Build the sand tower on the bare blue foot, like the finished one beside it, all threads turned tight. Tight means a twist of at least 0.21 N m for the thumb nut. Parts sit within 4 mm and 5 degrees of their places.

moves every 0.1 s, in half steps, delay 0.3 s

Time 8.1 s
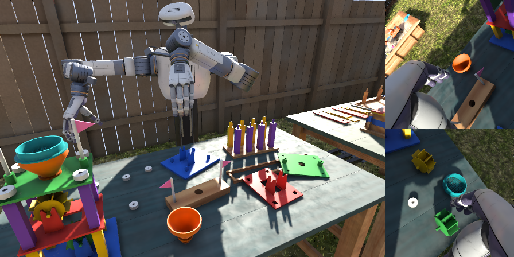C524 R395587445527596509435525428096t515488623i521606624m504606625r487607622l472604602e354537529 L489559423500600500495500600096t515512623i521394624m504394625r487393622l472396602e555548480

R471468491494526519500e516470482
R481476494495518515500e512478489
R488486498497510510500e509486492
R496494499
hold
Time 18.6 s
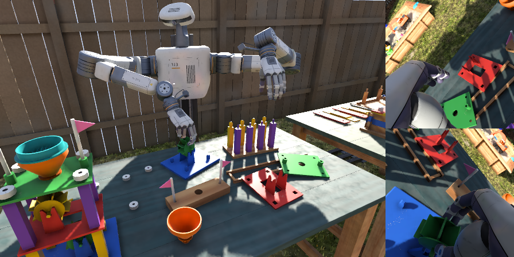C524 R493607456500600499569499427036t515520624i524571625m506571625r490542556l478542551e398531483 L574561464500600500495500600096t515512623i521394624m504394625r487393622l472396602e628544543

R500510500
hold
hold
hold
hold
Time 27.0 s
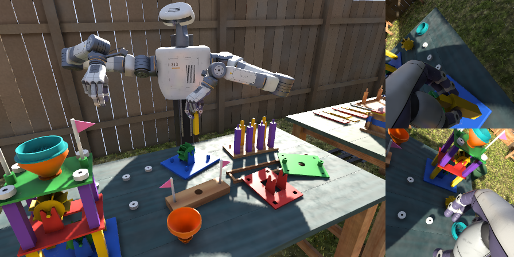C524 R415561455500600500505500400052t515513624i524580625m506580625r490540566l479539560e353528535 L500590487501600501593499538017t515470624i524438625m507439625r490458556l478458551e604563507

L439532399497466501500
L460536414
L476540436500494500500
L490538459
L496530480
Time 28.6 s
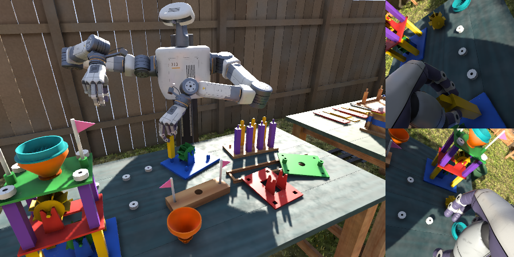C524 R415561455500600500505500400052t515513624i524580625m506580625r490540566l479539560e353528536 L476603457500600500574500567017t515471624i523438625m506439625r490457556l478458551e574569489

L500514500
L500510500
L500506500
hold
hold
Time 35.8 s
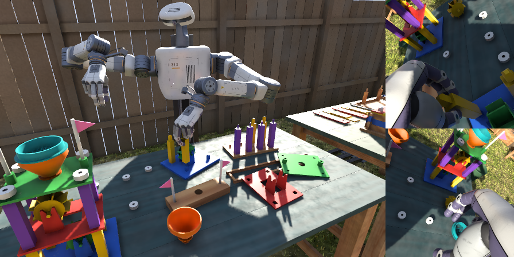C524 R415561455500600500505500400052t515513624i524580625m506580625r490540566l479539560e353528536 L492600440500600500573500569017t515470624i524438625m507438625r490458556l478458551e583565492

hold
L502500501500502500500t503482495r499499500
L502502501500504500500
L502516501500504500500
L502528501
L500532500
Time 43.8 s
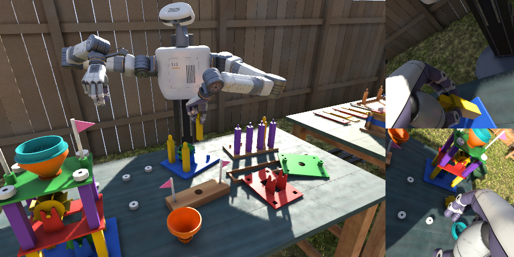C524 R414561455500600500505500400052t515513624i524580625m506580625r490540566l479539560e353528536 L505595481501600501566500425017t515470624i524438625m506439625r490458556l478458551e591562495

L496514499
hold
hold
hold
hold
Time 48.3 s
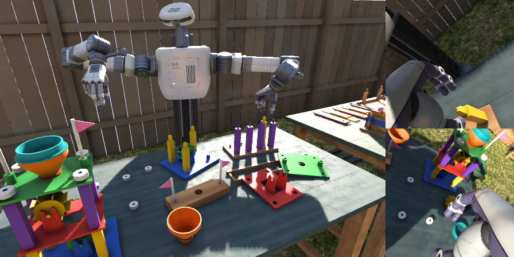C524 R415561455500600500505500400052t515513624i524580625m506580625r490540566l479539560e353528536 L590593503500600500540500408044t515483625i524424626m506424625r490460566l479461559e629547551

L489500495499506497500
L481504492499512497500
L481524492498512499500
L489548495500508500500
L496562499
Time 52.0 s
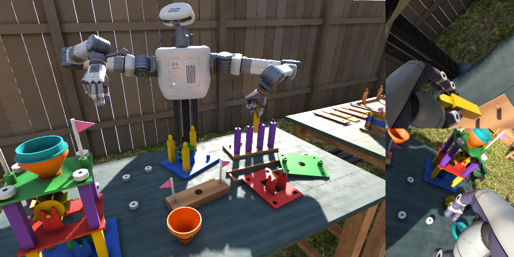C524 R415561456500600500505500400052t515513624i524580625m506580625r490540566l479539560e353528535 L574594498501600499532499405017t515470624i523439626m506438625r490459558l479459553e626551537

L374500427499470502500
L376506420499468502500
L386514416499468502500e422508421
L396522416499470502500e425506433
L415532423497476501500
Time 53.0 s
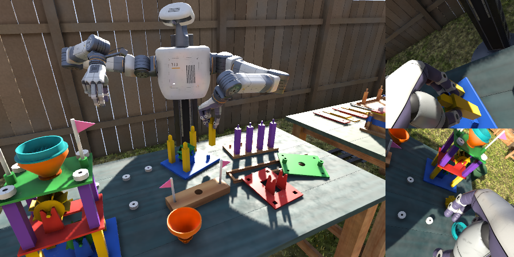C524 R414561455500600500505500400052t515513624i524580625m506580625r490540566l479539560e353528536 L519595466500600501565500424017t515470624i524439626m506438625r490458556l478458551e593557496

hold
hold
hold
L499500502500496500500
L497504503503492499500
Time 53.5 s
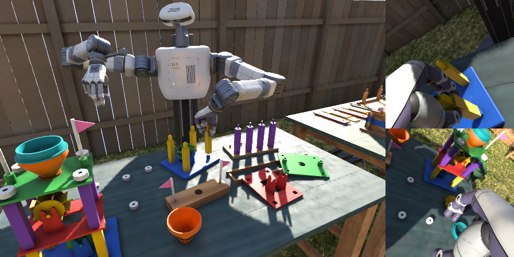C524 R415561455500600500505500400052t515513624i524580625m506580625r490540566l479539560e353528536 L516601462500600500569500427017t515470624i524439626m506438625r490458556l478458551e590560494

L497516501503492499500
L500528500
L500532500
L500526500
L500520500
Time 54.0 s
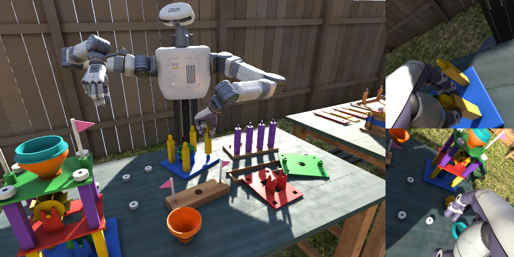C524 R415561456500600500505500400052t515513624i524580625m506580625r490540566l479539560e353528536 L515603462501600502572500430017t515470624i524439626m506438625r490458556l478458551e590561494

L500514500
L500510500
L500506500
hold
hold
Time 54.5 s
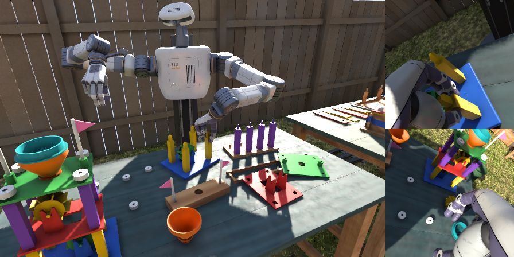C524 R415561455500600500505500400052t515513624i524580625m506580625r490540566l479539560e353528536 L516608462501600502572501430017t515470624i524439626m506438625r490458556l478458551e590564495

L500500500t502485496i498508497m499507497r500499500
L500498500t501495499i499503499m500502499
L500494500t500501500i500499500m500499500r500501500
L500488500t500503500i500497500m500497500r500501500e499488496
L500468500t500505500i500495500m500495500e500480494
L501448496500498500500t500516499i500481499m500484499r500500503l500500503e504472495
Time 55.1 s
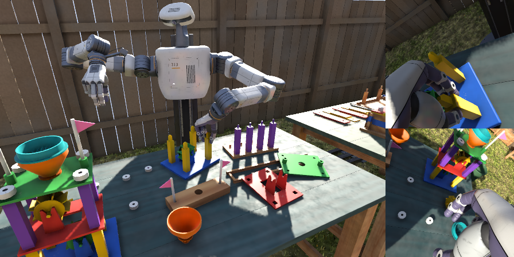C524 R415561455500600500505500400052t515513624i524580625m506580625r490540566l479539560e353528536 L516609462501600502572500430019t515471625i524439626m506437625r490457556l478458551e590564495

L509426486500492500500t500525500i500472500m500474500r500501504l500501503e508464496
L523418472497482497500t500524500i500473500m500475500r500501507l501502506
L549434442495466496500t500515500i499485500m500484500l500501503
L574460416490452497500r500500504l500500503
L592488399489442496500r500500502l500500502
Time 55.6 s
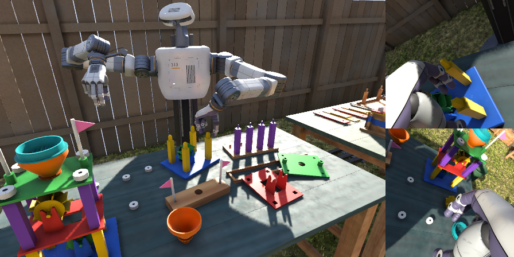C524 R414561455500600500505500400052t515513624i524580625m506580625r490540566l479539560e353528536 L517597460501600501574500433062t515492625i524415626m506416626r490459560l478459554e590559494

L596504398487436496500r500500502e539486529
L598516400484432497500
L599524403482428499500l501500501
L600534407481430500500
L599540411481432500500
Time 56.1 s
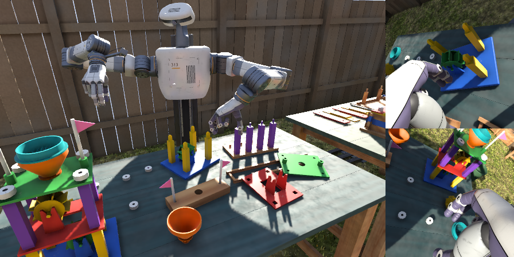C524 R415561455500600500505500400052t515513624i524580625m506580625r490540566l479539560e353528536 L536591439505600494595494471082t515502624i523405626m506405625r490460565l478460558e597553498

L592546418483440501500l500501501
L585550428484446504500e514512515
L568552442487458502500e507514511
L553552458489470501500
L530548476491480501500
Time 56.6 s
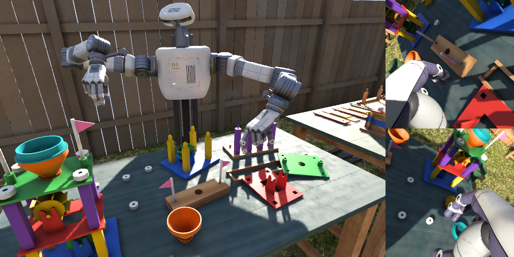C524 R415561455500600500505500400052t515513624i524580625m506580625r490540566l479539560e353528536 L560599418510598485596494527082t515502624i523405626m506405625r490460566l479461559e604555504

L517540486494488500500
L506522495496494501500
hold
hold
hold
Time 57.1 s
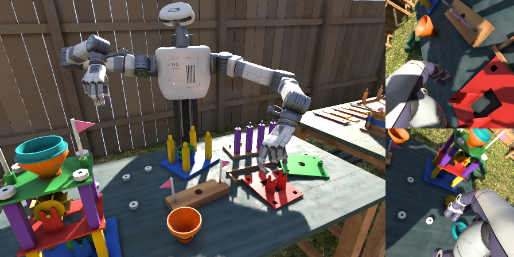C524 R415561455500600500505500400052t515513624i524580625m506580625r490540566l479539560e353528536 L570610410512597480589498546082t515502624i523405626m506405625r490460566l478461560e605559506

L502522494t500495500i500503499m500505500
L505544489502500501500
L506558487i500503500m500505500
L508554488t500496500i500506500m500505500
L505542491t500496500m500505500
L506532495t500496500m500505500
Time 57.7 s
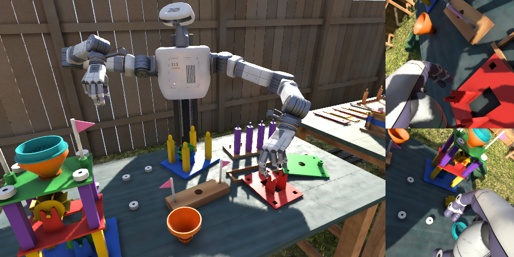C524 R415561456500600500505500400052t515513624i524580625m506580625r490540566l479539560e353528536 L570614409512597480588498547075t515498625i523408625m506409625r490460566l478461560e604562506

Lt500496500i500505500m500505500
Lt500496500i500505500m500505500
L500500500t500496500i500505500m500505500
Lt500496500i500505500m500505500
Lt500499500i500501500m500501500
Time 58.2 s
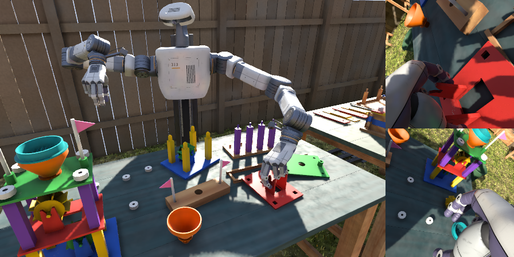C524 R415561455500600500505500400052t515513624i524580625m506580625r490540566l479539560e353528536 L571624407512597481588498547063t515493625i523415625m506416625r490460566l478461560e600566504

Lt500485499i500506500m500506499r500500499l501499499
Lt502469495i499513499m500513497r500500497l501500497
L500496500t503460491i499519497m500519495l501500497
L500486500r500500497l501500497
L497470501500498500500t503461490i498522496m499522494r500500497l501500497
L496454505500494500500
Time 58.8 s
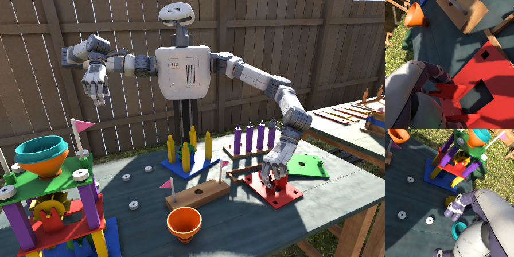C524 R415561455500600500505500400052t515513624i524580625m506580625r490540566l479539560e353528536 L571624407512597481588498547055t515489624i523419626m506419625r490460564l479461558e601566504

L490438520501484503500t503460489m499521494r500500497l500500498e533464521
L481426540503474503500
L467418565503462503500i499521496r500499497l500499498
L454416582505450504500
L441418591505440506500
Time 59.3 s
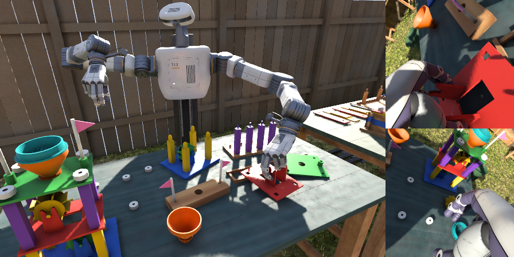C524 R415561455500600500505500400052t515513624i524580625m506580625r490540566l479539560e353528536 L570614409513598482585499553054t515489625i523420626m506420625r490460560l479461554e604562506

L430422591506434506500r500499498l500499499e523472526
L422426589505430504500e504476501
L418430583506428502500
L411436577504428499500r499499499l500499499
L406442574505428497500
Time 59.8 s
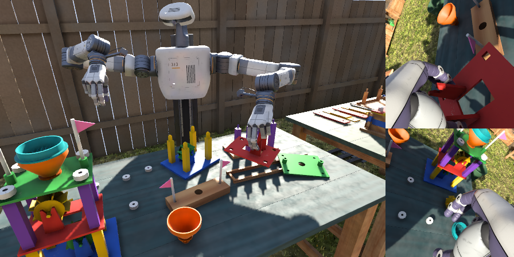C524 R415561456500600500505500400052t515513624i524580625m506580625r490540566l479539560e353528536 L558595430516598492553498585054t515489625i524420626m507420625r490459557l479459552e615552517

L401448570506428495500
Re500500500 L391452567504428493500e388442396
L382460562505430489500e362404399
L376468556504432487500e339380412
L374484549504436487500e328390432
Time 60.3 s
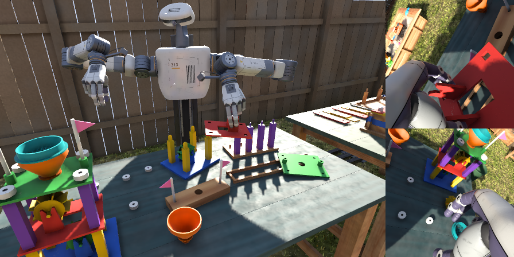C524 R415561455500600500505500400052t515513624i524580625m506580625r490540566l479539560e353528535 L536581448518598505495496600054t515489625i524420626m507420625r490458556l478458551e605546504

L379504540504442487500e326408454
L399526528501454490500e351436475
L426542515500464492500e380456490
L454548507500474494500e415474497
L478544504501482496500e445480502
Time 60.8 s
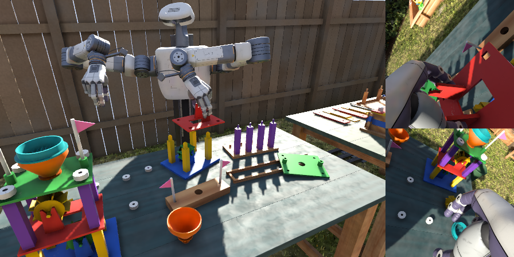C524 R414561455500600500505500400052t515513624i524580625m506580625r490540566l479539560e353528535 L507577461522596517445497584054t515489625i524420626m507420625r490458556l478458551e569523485

L491532501501490498500e472490502
L498514499e487492502
hold
hold
hold
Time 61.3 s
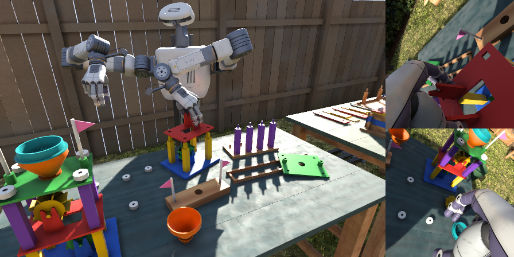C524 R415561455500600500505500400052t515513624i524580625m506580625r490540566l479539560e353528535 L499587462523595521431500573054t515489625i524420626m507420625r490458556l478458551e548516484

hold
L502500501499500504500
L504502501496500505500e509486505
L504506501496500505500e505484506
L502508501e499490504
L499510502e497498501
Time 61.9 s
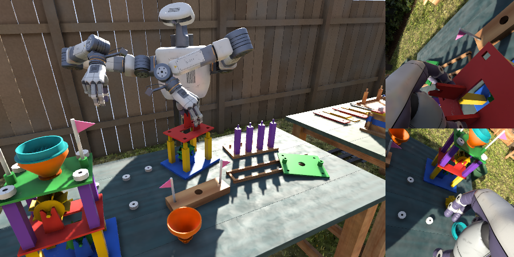C524 R414561455500600500505500400052t515513624i524580625m506580625r490540566l479539560e353528536 L499587462521595521431499573054t515489625i524420626m507420625r490458556l478458551e548515484

L500512500e496498501
L500512500e496498501
L500512500
L500512500
L500512500
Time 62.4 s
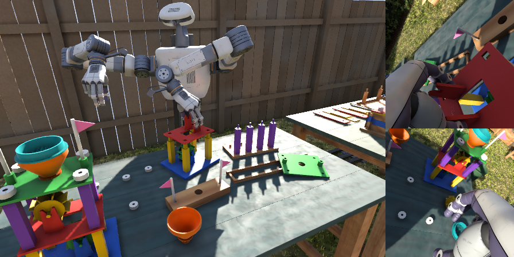C524 R414561455500600500505500400052t515513624i524580625m506580625r490540566l479539560e353528536 L499589462520596520431499573054t515489625i524420626m507420625r490458556l478458551e548513485

L500512500
L500512500
L500512500
L498512499
L498512499
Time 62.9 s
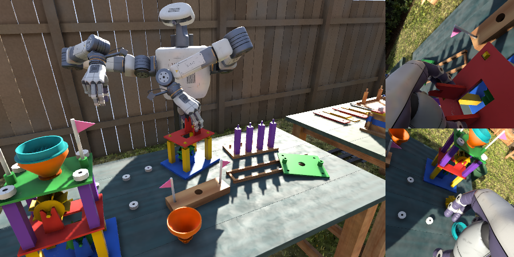C524 R415561455500600500505500400052t515513624i524580625m506580625r490540566l479539560e353528536 L499593462520596520431499573054t515489625i524420626m507420625r490458556l478458551e548514485

L500510500
L500508500
L500506500
hold
Lt504460489r500499500
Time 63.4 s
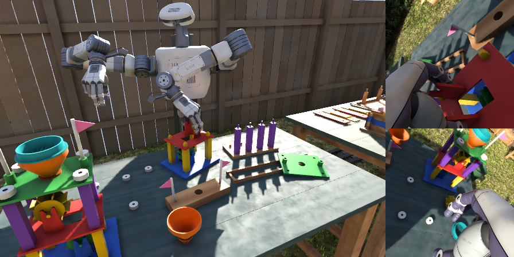C524 R415561455500600500505500400052t515513624i524580625m506580625r490540566l479539560e353528536 L499595462520596520431499573054t515489625i524420626m507420625r490458556l478458551e547516484

hold
hold
R495490484500504500500t500496500i500504500m500504500 Lt502471495i498515498m499515497
R488484463500510500500 L500498500t500491499i500504499m500504499
R479496433500516500500t500496500m500504500 L500494500t500501500i500499500m500499500
R473522412499522502500 L499488497t500503500i500497500m500497500
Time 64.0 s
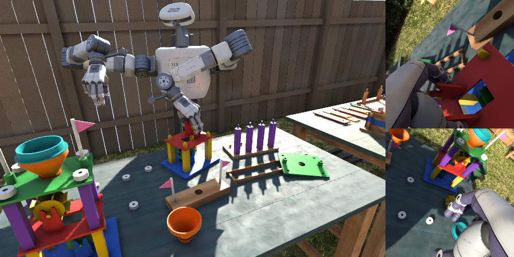C524 R415561455500600500505500400052t515513624i524580625m506580625r490540566l479539560e353528536 L499596462520596520431500573054t516489625i524420626m507420625r490457556l478458551e547517484

R465546395499530502500i500501500e528476442 L494470494t500505500i500495500m500495500r500501500
R463560388500536500500e536478432 L491448489t499510500i500488500m500488500r500500503l500501501
R461566388500540500500e542484425 L506422487499506504500t499507500i500492500m500492500r500502506l501502505
R463574388497544501500e548494421 L533408489500512506500t499502500i500497500m500496500r500501504l500502504
R465576391497544501500e556502415 L573406493499520510500r500503504l501501506
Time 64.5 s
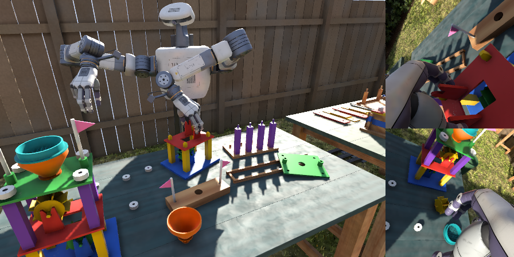C524 R409563439500600501490501400061t515509624i524584625m506585625r490540566l479539560e357523526 L499594462520596520431499573061t516493625i524417626m507417626r490457556l478458551e547516484

R466580393497544501500e563512411 L605416499498526512500r500502504
R467584396499544502500e569522412 L627428504495532515500t500499500l501500504
R468586400497542501500e576534410 L632438507495536515500t500499500l500500502
R470586407497538501500e577544419 L636444508493538515500r500499501
R473582418497532501500e576550429 L637450509493538515500r500499501
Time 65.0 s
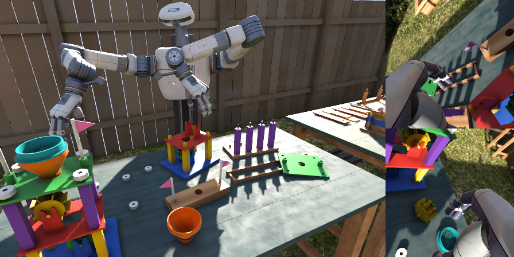C524 R400580412501600501456501410061t515509624i524585625m506585625r490540566l479539560e369522506 L510573460516597516441496580074t515498625i524410626m507409626r490461563l479461558e565504492

R480574437497524501500 L639456510493538515500
R487562454497518501500 L641462512494536513500
R490550470497512501500 L637472511493532510500e613578635
R495538484499508502500 L627482510493528508500e585576625
R495522494 L608498508494522506500e559572602
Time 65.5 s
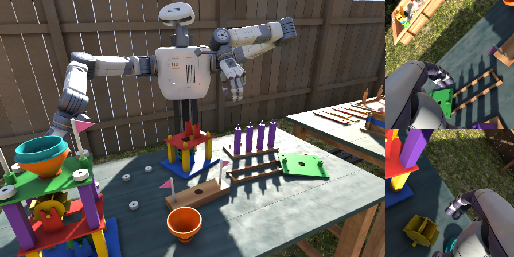C524 R393600391500600501432501426061t515509624i524585625m506585625r490540566l479539560e387532488 L542560461507599507469495595073t515497625i524410626m507409626r490460566l478461559e607508517

R499508497500502500500 L586510508496518505500e538560579
L555522504497512503500
L530526503497508501500
L510520501
hold
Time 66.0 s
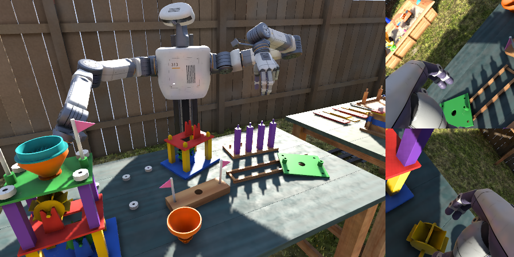C524 R392608387499600500428500431061t515509624i524585625m506585625r490540566l479539560e394539484 L570557463501600501491499600073t515497625i524410626m507409626r490460566l478461560e626526545

hold
hold
R502518501t500505500i500495500m500495500
R502538501
R502552501t500505500i500495500m500495500
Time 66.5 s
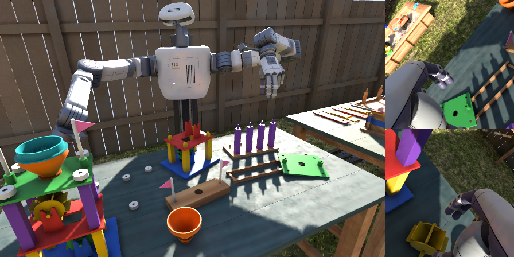C524 R392608387500600500428500431061t515509624i524585625m506585625r490540566l479539560e394539484 L574560464500600500495500600073t515497625i524410626m507409626r490460566l478461560e628530549

R500548500t500504500i500495500m500495500
R500536500498498499500t500504500i500495500m500495500
R500524500t500504500i500495500m500495500
R500512500t500504500i500495500m500495500
Rt500504500i500495500m500495500
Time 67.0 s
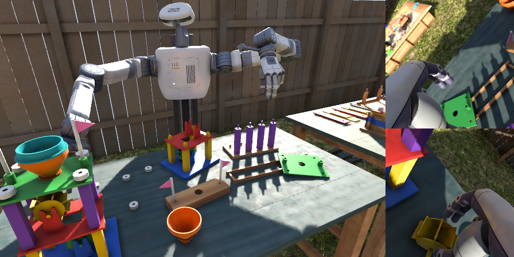C524 R392617387500600500428500431048t515515624i524578625m506578625r490540566l479539560e395543483 L574560464500600500495500600073t515497625i524410626m507409626r490460566l478461560e628530549

Rt500504500i500495500m500495500
Rt500503500i500499500m500499500
Rt501510498i499496499m500496498r500500498l500501498
Rt501518496i499493498m500493497r500500497l501500497
Rt501519496i499491498m500492497l501500497
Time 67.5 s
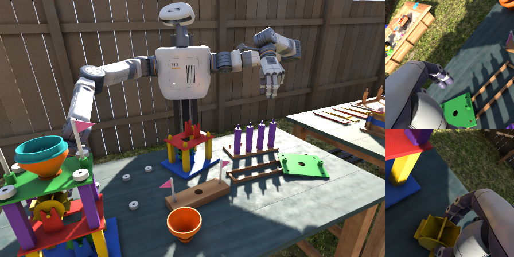C524 R392619387500600499428499431039t515518625i524572626m506572626r490540566l479539560e395545483 L574560464500600500495500600073t515497625i524410626m507409626r490460566l478461560e628530549

R500496500t501519496i499490498m499490497r500500497l501501497
R500486500r500500497l501500497
R503472503l500500498e495476503 Le500500500
R508456507500496500500r500500497l500500498
R524444518500490500500
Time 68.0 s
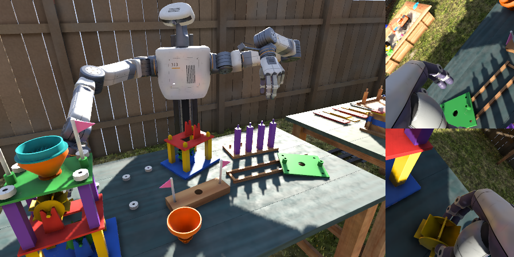C524 R392619387500600500428500430037t515520624i524571625m506572625r490540562l479540556e395545483 L574560464500600500495500600073t515497625i524410626m507409626r490460566l478461560e628530549

R545436531500482500500r500501497l500501498
R567432546501474498500
R584430560503468499500e458442535
R596434567502462501500r499501499l500501499e462448536
R603438572502458501500e468452534
